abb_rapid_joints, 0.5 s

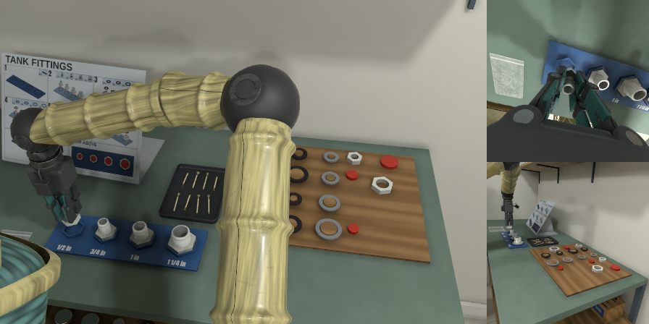R joints 123 2 69 98 -58 -69 85, 597 243 91, 0 0 -100, -2 -100 0, 17. Torso joints 510. Base. Camera -39 -262 869, 73 11 -67, 14 -99 -1
MoveAbsJ [122.7,2.0,68.7,98.1,-57.9,-69.0,84.9], vmax, fine, tool0;
g_MoveTo 17.0;
Set_torso [510.0];
Set_base [0.0,0.0,0.0];

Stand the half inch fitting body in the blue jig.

MoveAbsJ [121.5,1.2,67.8,98.3,-59.2,-67.1,85.8], vmax, fine, tool0;
g_MoveTo 12.8;
Set_base [0.1,0.0,0.0];
